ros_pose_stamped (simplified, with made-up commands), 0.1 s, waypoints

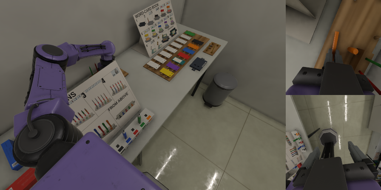R 380 -187 416, 0 0 -100, 0 -100 0, 94. L 437 561 25, -33 -6 -94, -18 98 0, 11. Base. Head 36 54. Camera 109 43 674, 47 35 -81, 59 -81 0
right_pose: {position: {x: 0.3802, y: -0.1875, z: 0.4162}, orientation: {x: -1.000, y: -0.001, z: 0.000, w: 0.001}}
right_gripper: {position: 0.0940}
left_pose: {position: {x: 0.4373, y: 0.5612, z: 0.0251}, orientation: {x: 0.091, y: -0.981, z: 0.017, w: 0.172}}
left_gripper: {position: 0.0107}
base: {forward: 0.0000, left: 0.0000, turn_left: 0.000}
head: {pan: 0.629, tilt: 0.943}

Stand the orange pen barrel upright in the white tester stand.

right_pose: {position: {x: 0.3810, y: -0.1876, z: 0.4162}, orientation: {x: -1.000, y: -0.001, z: -0.001, w: 0.001}}
left_pose: {position: {x: 0.4428, y: 0.5589, z: 0.0519}, orientation: {x: 0.091, y: -0.981, z: 0.017, w: 0.171}}
left_gripper: {position: 0.0000}
head: {pan: 0.626, tilt: 0.941}
